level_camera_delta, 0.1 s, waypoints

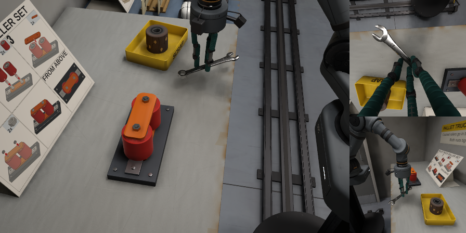R 96 694 871, -1 100 0, 49 0 -87, 27. Base. Camera 757, 1 73 68, 100 -1 0

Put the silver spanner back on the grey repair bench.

R505525530501428501487 B500500501
